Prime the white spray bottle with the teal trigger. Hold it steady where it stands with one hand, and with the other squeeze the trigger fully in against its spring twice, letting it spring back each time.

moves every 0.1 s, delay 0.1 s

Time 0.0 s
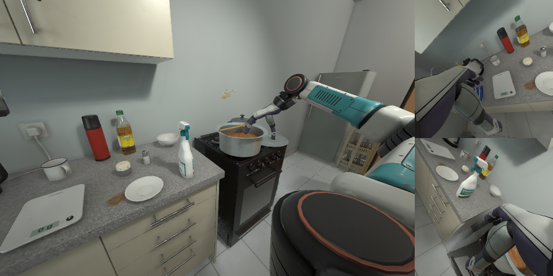C521 R555549392500600500415500552093t515490622i521603619m504605623r487605619l472601598e602526309 L413505308500600500585500448093t515510622i521397619m504395623r487394619l472398598e414485219

hold
Lt507496501i500497499m500499500
Lt534477501i501491496m500490498r500496499
Lt556447489i503477487m500481494r498486493l497496497
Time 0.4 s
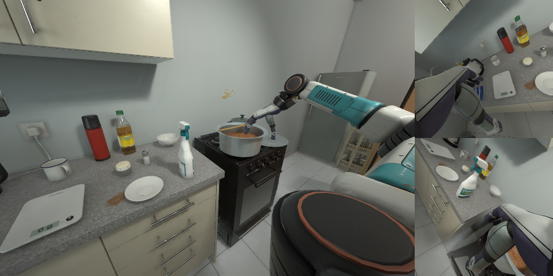C521 R555549392500600500415500552093t515490622i521603619m504605623r487605619l472601598e602526309 L413505308500600500585500448093t516509622i521396619m504395623r487394619l472398598e414485219

Lt552421469i505470479m500465482r497476485l494491493
Lt517412454i505473478m500469481r496470477l491485487
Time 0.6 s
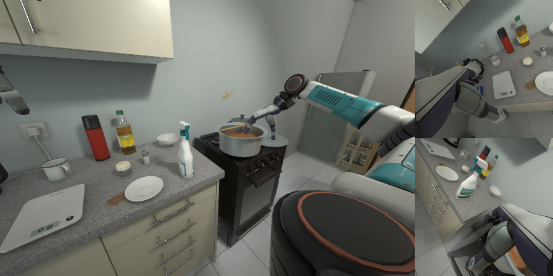C521 R555549391500600500415500552093t515490622i521603619m504605623r487605619l472601598e602526309 L413505308500600500585500448089t547490623i522387615m504386621r487390618l471398598e414485219

Lt487431459i503485485r497478480l491485485
Lt481464478i501497497m501491492r498492493l495494493
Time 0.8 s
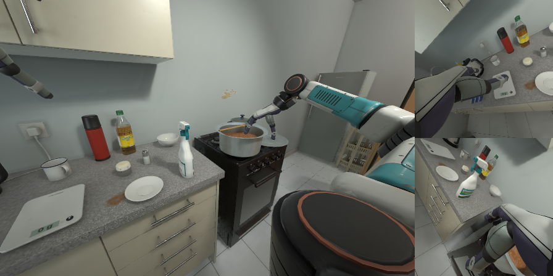C521 R555549391500600500415500552093t515490622i521603619m504605623r487605619l472601598e602526309 L413505308500600500585500448055t579435598i526366600m504363609r485371606l466390592e414485219

Lt488488494i500502502r499498498l498498498
Lt494503507i501509509m500517512r500507507l500502502
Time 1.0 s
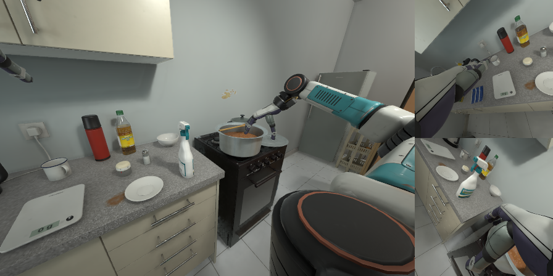C521 R555549391500600500415500552093t515490622i521603619m504605623r487605619l472601598e602526309 L413505308500600500585500448027t564400575i527361594m504355602r483361596l461382584e414485219

Lt491511514i502515513m500572521r503551522l502521515
Lt482518517i502519515m501608488r507597503l511562515
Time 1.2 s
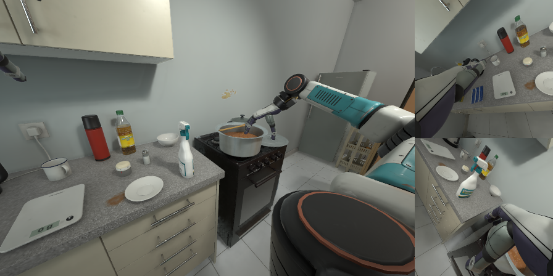C521 R555549391500600500415500552093t515490622i521603619m504605623r487605619l472601598e602526309 L413505308500600500585500448024t560400577i527365598m505357604r483363598l461383585e414485219

Lt476518512i502515510m501595460r508599473l517581490
Lt482512505i501510506r507564456l516567469
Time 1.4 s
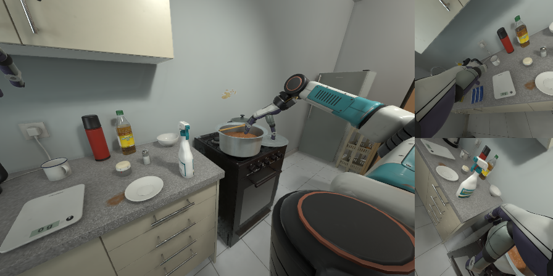C521 R555549391500600500415500552093t515490622i521603619m504605623r487605619l472601598e602526309 L413505308500600500585500448000t552409589i528376608m504420623r484409619l465404600e414485219

Lt490504500i500508504r504523462l511532468
Lt497503501m500503490l506508484
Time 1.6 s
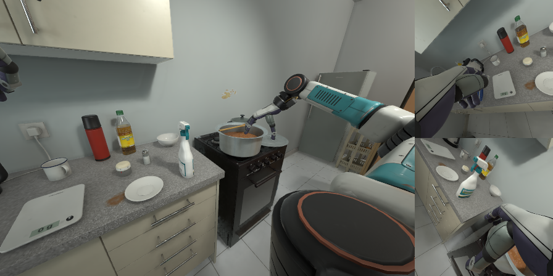C521 R555549391500600500415500552093t515490622i521603619m504605623r487605619l472601598e602526309 L413505308500600500585500448000t536418594i529384613m505468584r491468588l475463586e414485219

Lt499502502r500502490l503502493
R499500500t500504500i500497501m500496500r500496500l500498501 L501500500500501501500t500503501i500502501r500501497
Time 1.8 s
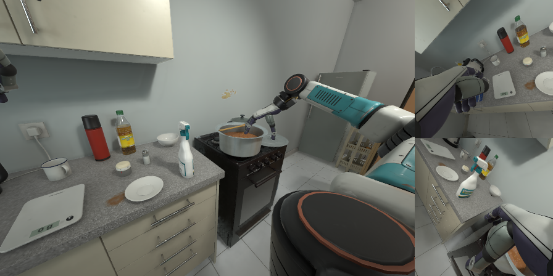C521 R555549391500600500415500552093t515490622i521603619m504605623r487605619l472601598e602526309 L413505308500600500585500448000t533419594i529388615m505471577r492473573l480471571e414485219

R497500500499501502500t500507500i500494502m500493500r500493500l500495503 L503502501500502502500t500502500r500500498
R493500501497501504500t500510500i500491503m500490500r500490500l500493504 L506505503501504505500l501500498
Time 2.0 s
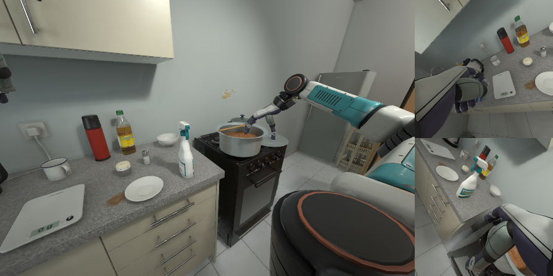C521 R555550392500600500415500552093t515491622i521603619m504604623r487605620l472601599e602526309 L414505308500600500585500448000t533421595i529389615m505471574r492474569l481472568e414485219

R489500503496502506500t500511500i500490503m500489500r500490500l500494503 L509508506502506508500l501500498
R484501504494503508500t500511500i500489502m500489500r500489500l501493503 L511511508502508510500
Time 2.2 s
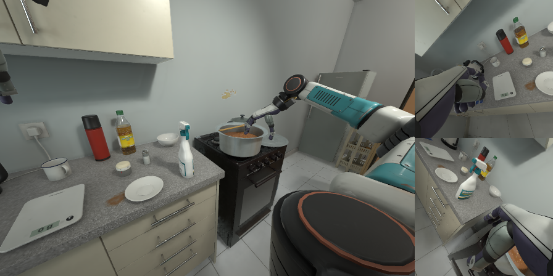C521 R553550392497600498415499553086t515497622i521598621m504599623r488599620l472597601e602526310 L415506309496600501584504445000t533422594i529390616m505471574r492474569l481472567e414485219

R480502504493503510500t500511500i500489501m500489500r500489500l501492503 L514513510502510512500l501500498
R477502505492503512500t500508500i500493501m500495500r500495500 L516515511502511514500
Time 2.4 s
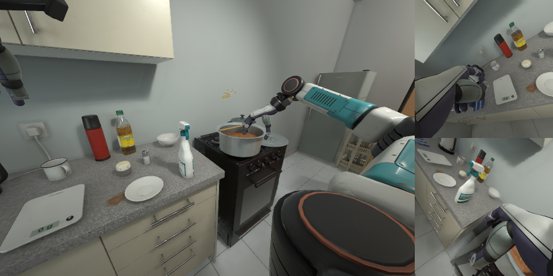C521 R549550392491599494416496555073t515503622i521591622m504592623r488592620l472593603e601527312 L417509311488599503580511440000t533422594i529390616m505471574r492474568l481472566e414485219

R476502505491504512500t501511500i500495501m500497500r500495500l500494502 L516515511502511514500
R475501505491504512500t500495500i500498500m500499500r500500499l500501500 L516515512503511514500
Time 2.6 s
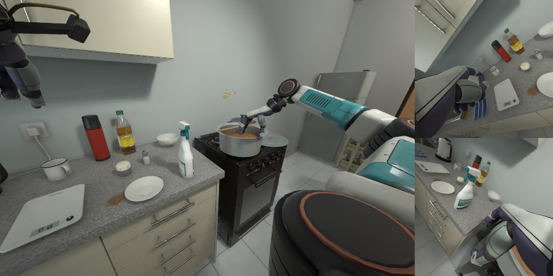C521 R544550393482598488418492557061t515509622i521585623m504586623r488586620l472588605e600528314 L420512313478597505573520434000t533422594i529390616m505471574r492474568l481472565e414486220

R475502504492504513500t500496500i500498500m500496500r500497500l500499500 L515515512503511514500
R475502504492504513500t499498500i500501500l500498501 L515515511502511514500
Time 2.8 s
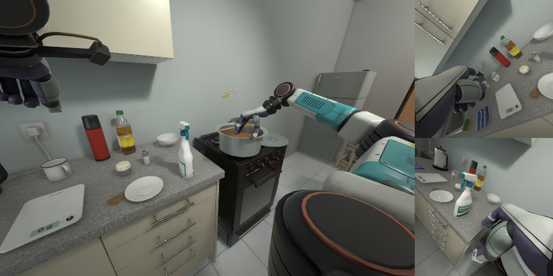C521 R538551394473594482421489560056t516513622i521583623m504586623r488585620l472586605e598529317 L423515316468594510564529429000t533422594i529390616m505471574r492474568l481472565e414486221

R476502505491504513500l500497501 L516515511502512514500e504499506
R475502505491504513500t500505500i500500499r500499500l500499500 L516515512503512514500
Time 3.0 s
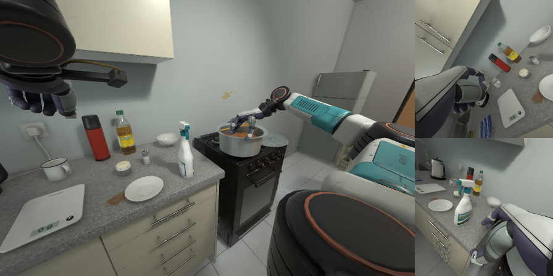C521 R532551395463590477424485563059t515508622i521583623m504583623r488584620l472586605e597531319 L426518319459590514554537424000t533422594i529390616m505471574r492474569l481472565e414486223

R475503504491504513500i500500499l500499500 L515515512503511514500
R475503503492504512500i500499500 L514515512502511514500
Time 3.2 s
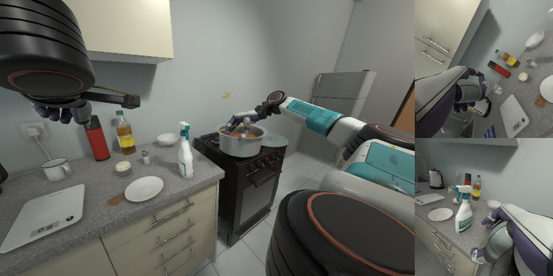C521 R526552396453584472428482567057t515511622i521584623m504582623r488583620l472585606e595533321 L429522322451585520543544421000t533422594i529390616m505471574r492474569l481472565e415486224

R475503504492504512500t501510498i500497500m500497499 L514515512502511514500
R475503504491504513500t500500499i500498500m500499500l500499500 L515515512503512514500
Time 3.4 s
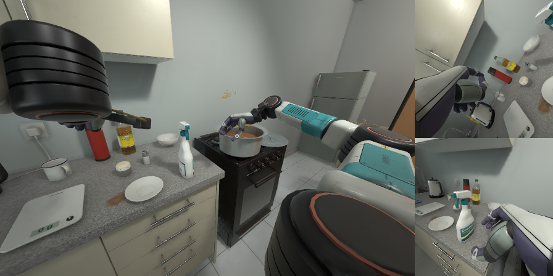C521 R520552397445577468432480570055t515513622i521584623m504582623r488583620l472584606e594534322 L432525325444579526531549418000t533422594i529390616m505471574r492474569l481472565e416487226

R475503504491504513500t500498500i500499500m500501500l500498501 L514515512503512514500
R475503504491504513500 L514515513502511514500
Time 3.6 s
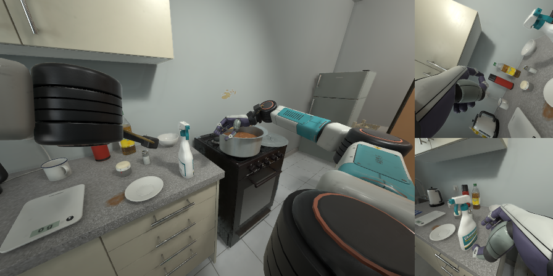C521 R514553398437569465436479574048t516518621i521581623m504581623r488583620l472584606e593536324 L435528328438572533518553417000t533422594i529390616m505471574r492474569l481472565e417488229

R475503504491504513500m500501500e493515507 L514515513502511514500e496521514
R475504505491505512500l500501500e492519507 L513514513503512514500e489532513
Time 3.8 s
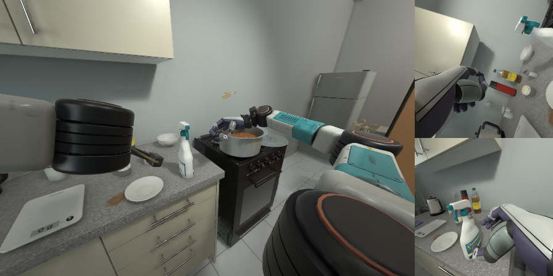C521 R508553399429560462440478577053t515513622i521582623m504582623r488583620l472583606e591538326 L438531331434564539505556417000t533422594i529390616m505471574r492474569l481472565e418490232

R474504506492504512500e491518507 L512514513503512514500e489535512
R475504506492504512500e490516508 L512514512503511515500e492533512
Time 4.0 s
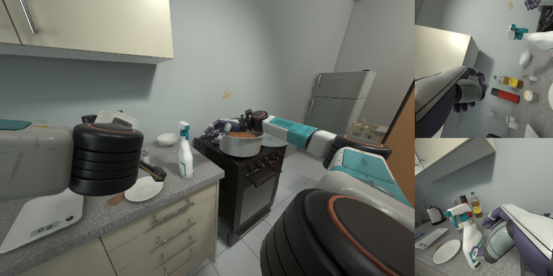C521 R503553400423550461445478581054t515513622i521582623m504582623r488583620l472582606e589542327 L441534334432556547491557418000t533422594i529390616m505471574r492474569l481472565e416497234

R477505507492504512500e490516507 L513514513502511515500e494529510
R480504506493504511500e490515506 L512513512502510513500e496524507
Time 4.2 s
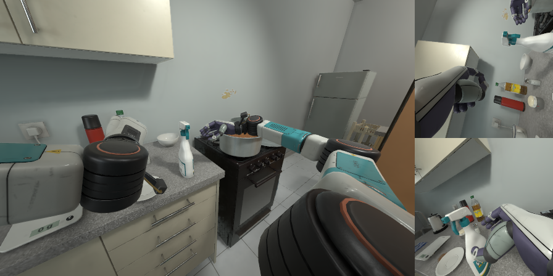C521 R497554401417540460449478583054t515513622i521582623m504582623r488583620l472583606e587545329 L444537338430547554478557421000t533422594i529390616m505471574r492474569l481472565e414504237

R484504506494503509500e491514505 L509511510502509510500e495524505
R489502505496502506500e492511504 L507507507502507508500e495522502
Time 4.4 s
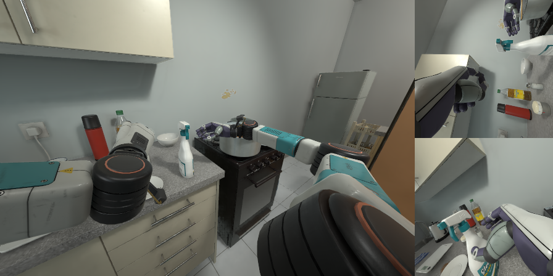C521 R492555403413531461454479586054t515513622i521582623m504582623r488583620l472583606e585548330 L446540341430539560466555424000t533422594i529390616m505471574r492474569l481472565e413509239

R494502504497501504500e495508502 L504505504501504505500e495516502
R497501502e497505501 L502502502501502503500e498509501
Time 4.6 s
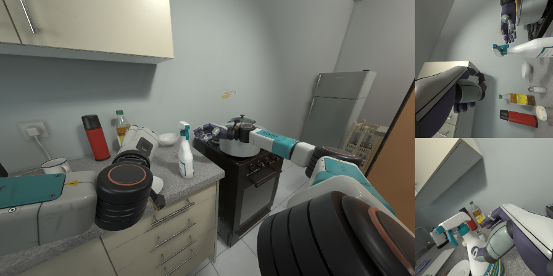C521 R489555404411525461456479587054t515513622i521582623m504582623r488583620l472583606e583551332 L448541343431534564458554427000t533422594i529390616m505471574r492474569l481472565e412514240

hold
hold
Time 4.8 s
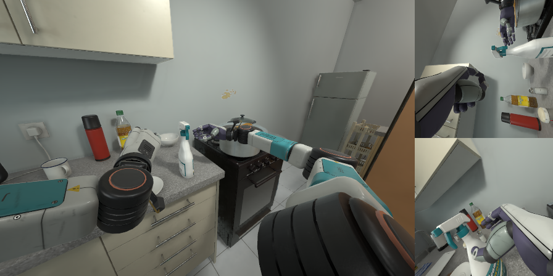C521 R488556405411522461456480588054t515513622i521582623m504582623r488583620l472583606e582552332 L448542343431532565456553428000t533422594i529390616m505471574r492474569l481472565e412516240

hold
hold
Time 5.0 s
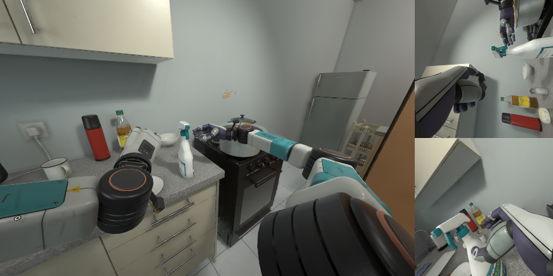C521 R488555405411523461456480588054t515513622i521582623m504582623r488583620l472583606e582552332 L448542343431531565456553428000t533422594i529390616m505471574r492474569l481472565e412516240

R497501498 L502501501500501501500e498506500
R491502495e499505499 L504503502500502502500e498511501
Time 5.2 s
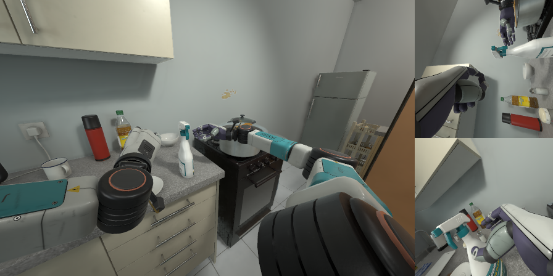C521 R488555405411523461456480588054t515513622i521582623m504582623r488583620l472583606e582552332 L448542343431531565456553428000t533422594i529390616m505471574r492474569l481472565e411516240

R483503492e496510500 L505506504501504504500e497516503
R476504489e494512501 L508508507501506507500e497521503
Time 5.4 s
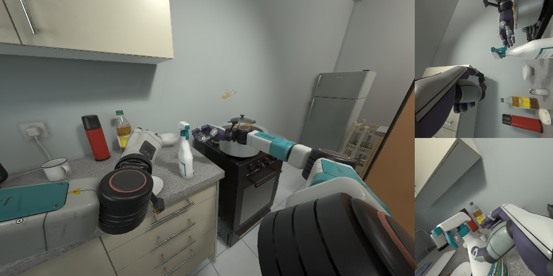C521 R486556404411523461456480588054t515513622i521582623m504582623r488583620l472583606e582553332 L449543344432530566454552429000t533422594i529390616m505471574r492474569l481472565e411519240

R473503487e493512502 L510510510501507510500e499524503
R474502488t500502500m500498500r500498500l500498500e493508503 L512512512502509512500e500525504
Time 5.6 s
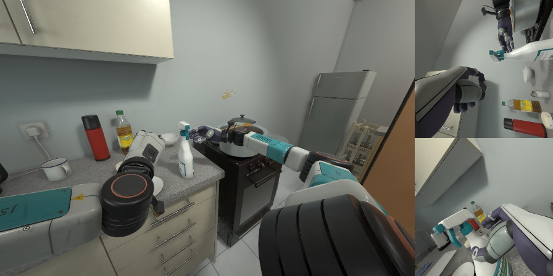C521 R481557402411523461456480588054t515513622i521582623m504582623r488583620l472583606e581556332 L451544346433526570448550431000t533422594i529390616m505471574r492474569l481472565e411523241

R481500491t500505500i500497500m500495500r500495500l500495501 L513514514503510513500e501525503
R488500494t500509500i500493500m500492500r500492500l500492501 L512514516502510513500e502525503
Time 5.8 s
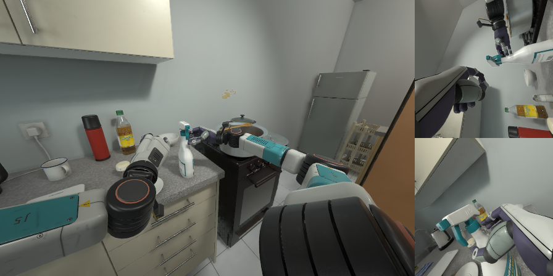C521 R475558399411523461456480588054t515513622i521582623m504582623r488583620l472583606e579558333 L454547348436519574439546435000t533422594i529390616m505471574r492474569l481472565e411529242

R495500497t500511500i500490500m500490500r500490500l500493501 L511512517502510513500e502524502
R499500499i500490500m500489500r500489500l500492501 L510511516502510512500e503522503
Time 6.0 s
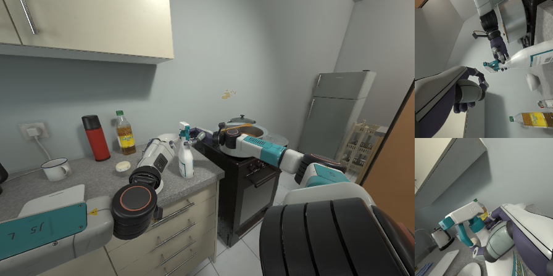C521 R472558398411523461456480588046t515517622i521579623m504578623r488578620l472579607e578558334 L456550352440512579430541441000t533422594i529390616m505471574r492474569l481472565e411535242

Rm500495500r500495500l500492501 L507508515502509510500e502521501
Rt500501500i500494500m500495500r500495500 L505505512501507508500e502520500
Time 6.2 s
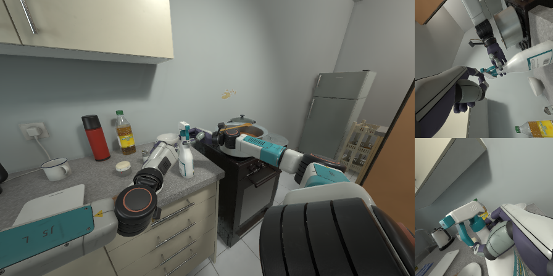C521 R472558398411523461456480588033t515523622i521572623m504571623r488572620l472574607e578557334 L459552356445505583423534447000t533422594i529390616m505471574r492474569l481472565e412539243

Rt500503500i500496500r500500499 L503503508501505506500e502516499
Rt500504500 L501501505501503503500e502511500
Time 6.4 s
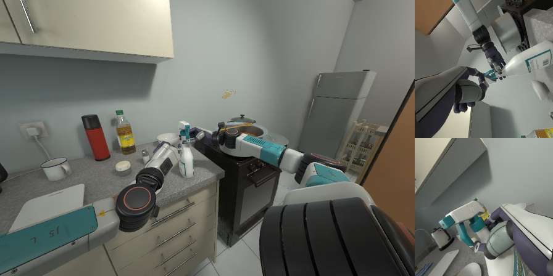C521 R472558398411523461456480588029t515525622i521569623m504569623r488571620l472570608e579557334 L460553359449501586418530451000t533422594i529390616m505471574r492474569l481472565e413543243

Rt500508498i500494499m500498499r500498500l501497500 L500500502e501506500
Rt501512496i500491498m500497499r500499500l501495500
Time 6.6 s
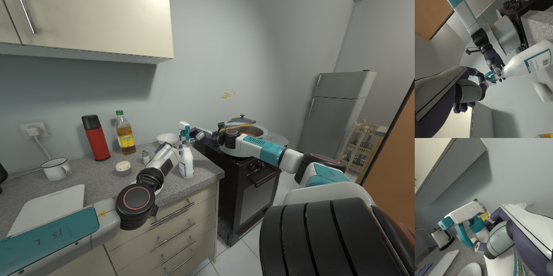C521 R472558398411523461456480588026t515526622i521568623m504567623r488570619l472568608e578557334 L460553361451499587416528454000t533422594i529390616m505471574r492474569l481472565e413546243

Rt500507497i500493498m500499499l500498500
Rt500508498i500494499m500498500r500499500l500507500
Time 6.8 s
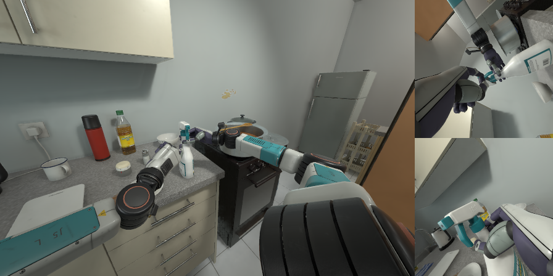C521 R472558398411523461456480588023t516528622i521566623m504566622r488569619l472567608e579557334 L461553361452499588416528454000t533422594i529390616m505471574r492474569l481472565e413547243

Rt500510497i499494499m500498500l500495500
Rt500513497i499492499m500497500l500498500
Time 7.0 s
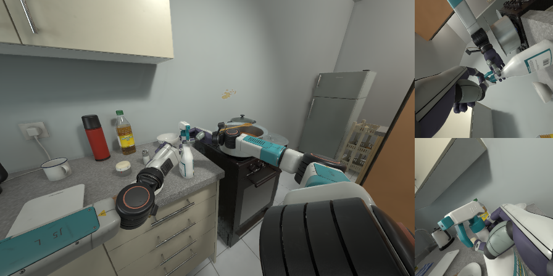C521 R472558398411523461456480588022t516528622i521565623m504565622r488569619l472568608e578557334 L461553361452499588416528454000t533422594i529390616m505471574r492474569l481472565e413547243

Rm500497499r500498500l500505500
Rt500511497l500496500
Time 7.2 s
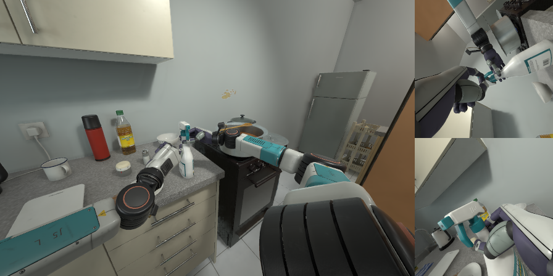C521 R472558398411523461456480588022t516528622i521565623m504565623r488569620l472567608e578557334 L461553361452499588416528454000t533422594i529390616m505471574r492474569l481472565e413547243

Rt500508498i500494499m500499500l500496500
R501499499t499505498i500495499m500501500l500505499
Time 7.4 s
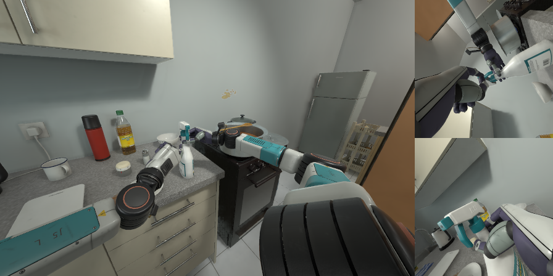C521 R472558398411523461456480588022t516528622i521566623m504564622r488569620l472570608e578557334 L460553361452499588416528454000t533422594i529390616m505471574r492474569l481472565e413547243

Rt499504499i500496499l501496500 L501499499
Rl501494500
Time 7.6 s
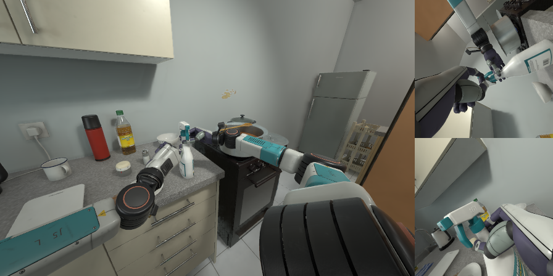C521 R472558397411523461456480588023t516527622i521565623m504564623r488568620l472567608e579557334 L460553361452499588416528454000t533422594i529390616m505471574r492474569l481472565e413547243

Ri500497500l500504500
Rm500499500l500496500
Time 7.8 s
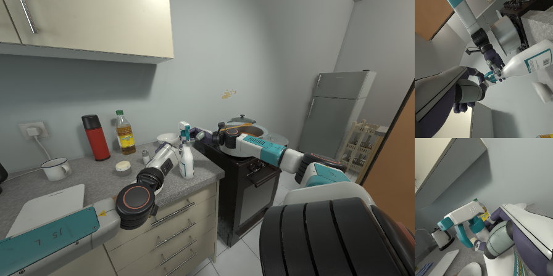C521 R472558397411523461456480588023t515527622i521565623m504565622r488568620l472566608e579557334 L461553361452499588416528454000t533422594i529390616m505471574r492474569l481472565e413547243

Rt500511497i500495500m500498500r500498499 L501499502
Rt501517495i500491498m500496499l500506499 L503499505e505505504
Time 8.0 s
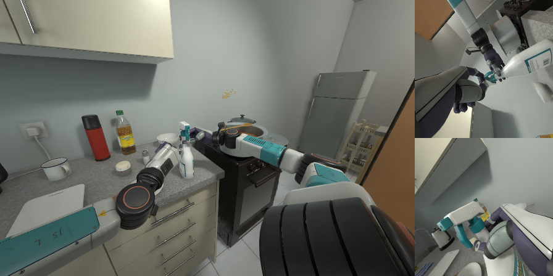C521 R472558397411523461456480588024t515526622i521566623m504565622r488568620l472569608e579557334 L461553361452499588416528454000t533422594i529390616m505471574r492474569l481472565e413547243

Rl500497500 L507500511e510513507
Rl500494500 L511500519500499501500e518520513
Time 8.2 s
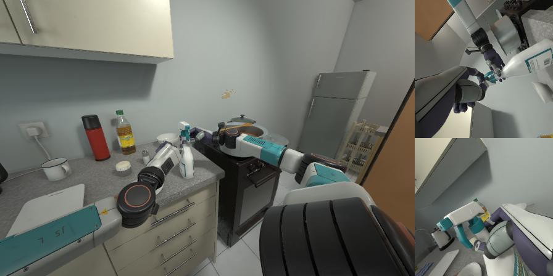C521 R472558397411523461456480588022t516527622i521565623m504564622r488567619l472566608e579557334 L461553362452499588416528454000t533422594i529390616m505471574r492474569l481472565e414547244

Ri500491498m500497499r500499500l500505500 L512500525e523519517
Rt500514496i500493499l501495500 L511500528500499500500e525510519
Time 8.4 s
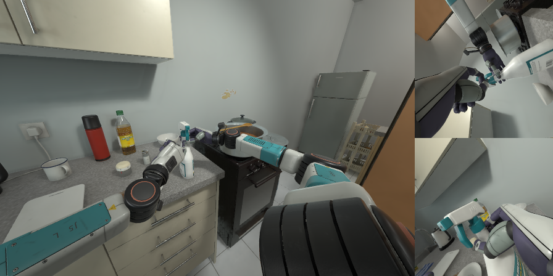C521 R472558397411523461456480588021t516528622i521564623m504563622r488568619l472566608e579557334 L463553366451499587416527453000t533422594i529390616m505471574r492474569l481472565e418552247

Rt500515495 L506500525e522503517
Rt500516495i500492498l500506499 L500499519e515501511
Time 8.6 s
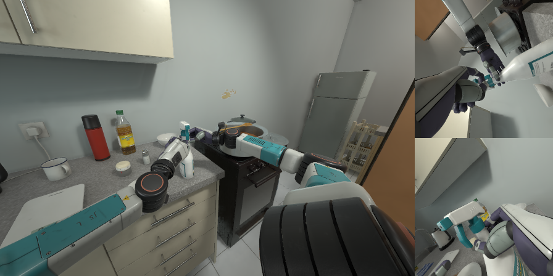C521 R472557397411523461456480588021t516528622i521564623m504563622r488568619l472569608e579557334 L466553372450499587416527453000t533422594i529390616m505471574r492474569l481472565e423554251

Rt499513496i500493499m500498500l500496500 L495499512e508501506
Rt499510497i500495499m500499500 L494500509e506501504
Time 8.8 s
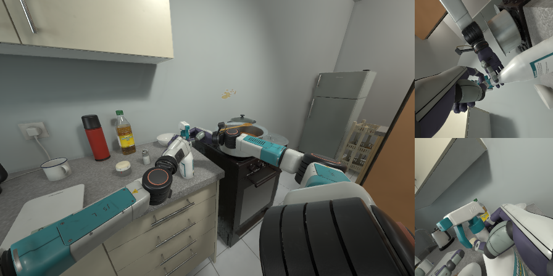C521 R472558397411523461456480588021t516527622i521564623m504563622r488567619l472566608e579557333 L466554377450499587416527453000t533422594i529390616m505471574r492474569l481472565e427554253

Rt499511497l500506499 L496500508500500500500
R500499499500499500500i499492499l501495500 L495499509
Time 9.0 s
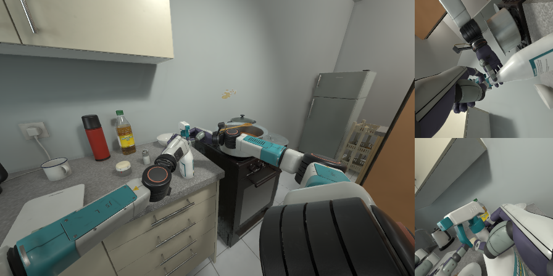C521 R472558398411523461457480588022t516527622i521566623m504564623r488568619l472566608e579557334 L465554379451499587416528453000t533422594i529389615m505471574r492474569l481472565e428555254

L493500509
Rt500509497l500506499 L493499508
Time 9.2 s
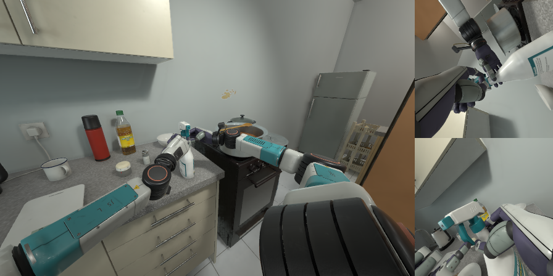C521 R472558398411522461456480588022t515528622i521566623m504564623r487568619l472569608e578557334 L464554380451499587416527453000t533422594i529388615m505471574r492474569l481472565e429555255

R500500497l500495500 L494499506i499503502
Rt500508498i501492499 L496499504i499504502
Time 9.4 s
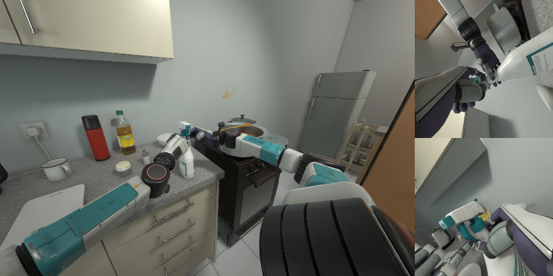C521 R472558398411523461456480588022t515528622i520567623m504564623r487568619l472566608e578557334 L463554382452499588416527454000t533422594i529387614m505471574r492474569l481472565e430555255

Rt500509498i500490499m500497499l500506499
Rt500512497i500489498m500496498l501495500 Li499507502
